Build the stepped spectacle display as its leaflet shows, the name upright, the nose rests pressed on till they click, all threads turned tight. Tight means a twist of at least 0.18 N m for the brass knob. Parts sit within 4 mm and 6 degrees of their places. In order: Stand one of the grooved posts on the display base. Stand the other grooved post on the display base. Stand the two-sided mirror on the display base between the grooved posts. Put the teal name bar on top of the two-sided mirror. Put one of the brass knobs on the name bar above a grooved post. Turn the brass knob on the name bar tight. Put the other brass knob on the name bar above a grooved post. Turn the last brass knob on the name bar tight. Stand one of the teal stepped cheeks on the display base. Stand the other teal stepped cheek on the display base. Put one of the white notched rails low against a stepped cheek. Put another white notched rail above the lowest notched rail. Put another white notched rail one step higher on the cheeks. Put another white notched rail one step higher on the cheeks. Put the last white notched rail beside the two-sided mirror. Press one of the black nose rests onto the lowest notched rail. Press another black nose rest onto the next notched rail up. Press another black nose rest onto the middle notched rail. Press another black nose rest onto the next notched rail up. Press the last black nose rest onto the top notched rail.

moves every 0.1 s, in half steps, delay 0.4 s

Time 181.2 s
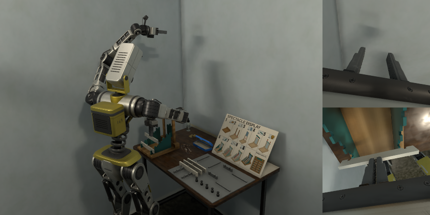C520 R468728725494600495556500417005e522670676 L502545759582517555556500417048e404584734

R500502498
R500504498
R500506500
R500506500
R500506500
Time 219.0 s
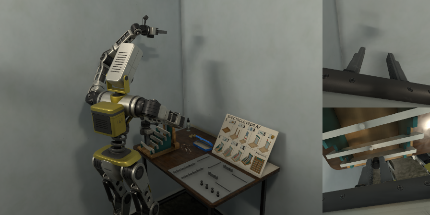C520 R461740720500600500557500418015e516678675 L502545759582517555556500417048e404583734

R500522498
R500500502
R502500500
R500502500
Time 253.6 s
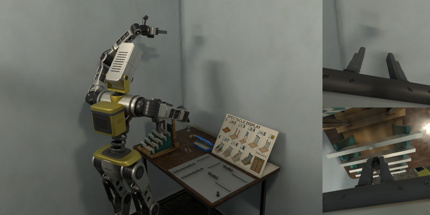C520 R483723735500600500556500417015e523668676 L502545759582517555556500417048e404583734

R502516500
R502522498
R502526498
R502502500
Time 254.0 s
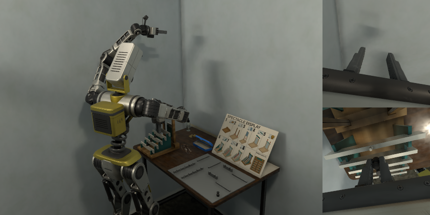C520 R483724736500600500556500417015e523668676 L502545758582517555556500417048e404583734

R502500498
hold
hold
hold
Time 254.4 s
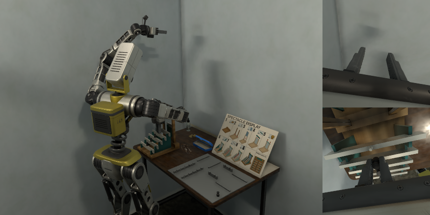C520 R483724736500600501556500417015e523669676 L502545758582517555556500417048e403583734

hold
R502498498
R502496498
R500496500
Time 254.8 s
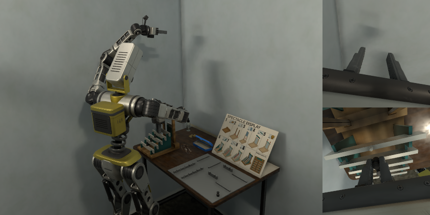C520 R483724736500600500556500417015e523669676 L502545759582517555556500417048e404583734

hold
hold
hold
R500502500
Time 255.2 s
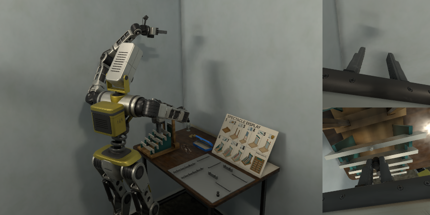C520 R483724735500600500556500417015e523668676 L502545759582517555556500417048e404583734

R500504500500500500513
hold
R500502500
hold
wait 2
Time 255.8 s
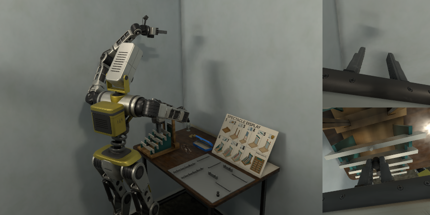C520 R483724736500600500556500417028e523669676 L502545759582517555556500417048e404583734

hold
hold
R500480500
R502458498
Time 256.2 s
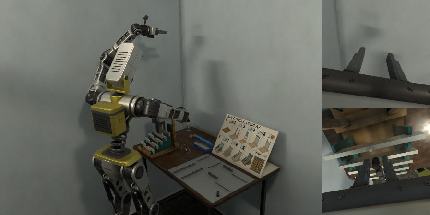C520 R483724736500600500556500417028e523669676 L502545759582517555556500417048e404583734

R507436490
R515426475500500498500
R529450446502500498500
R543486419502500498500e560496434
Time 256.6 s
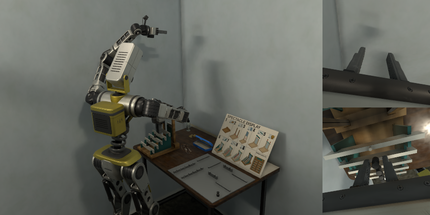C520 R483721736500600500556500417028e524667676 L502545759582517555556500417048e404583734

R551510407502500498500
R550518405500500498500
R550522405500500496500
R551524407
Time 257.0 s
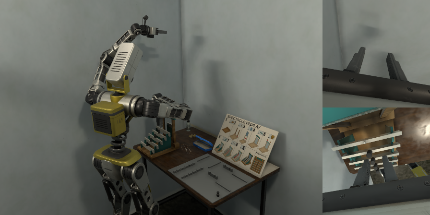C520 R488709727501600501556500417028e533664668 L502545759582517555556500417048e403583734

R551524407500500498500
R551522407502500498503
R551522407502500498500
R551522407500500496500
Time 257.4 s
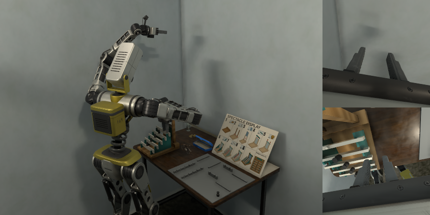C520 R500713703504600503556500417028e544665647 L502545759582517555556500417048e403583735

R551522407500500496500
R551522407502500498500
R551522409502500498500
R551522409
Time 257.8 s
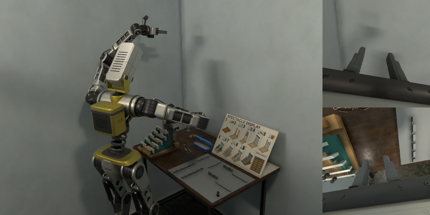C520 R511718682506600504556500417031e549660621 L502545759582517555556500417048e403583735

R551522409502500496500
R549522407
R549520407502500498500
R551520409502500498500e459430442
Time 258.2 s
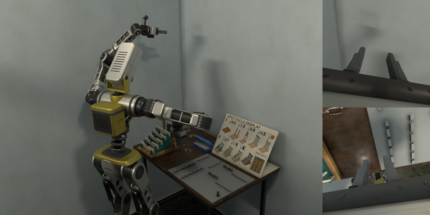C520 R521722664508600506556500417031e546647596 L503545759582517555556500417048e403583735

R551522409
R551522409502500496500
R551522407
R551520407502500498500
